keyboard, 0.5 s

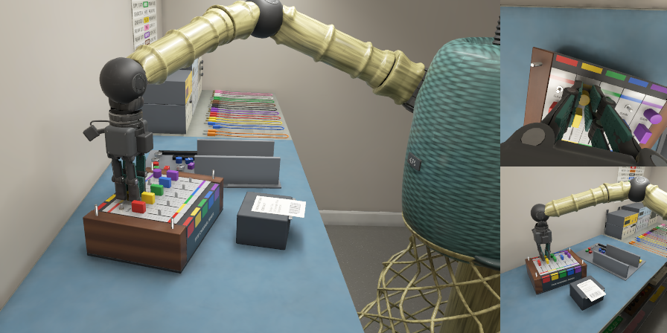R -234 395 805, 0 100 0, 24 0 97, 15. Base. Camera 511, 2 38 93, 100 -4 0

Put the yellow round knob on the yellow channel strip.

> f2 x15
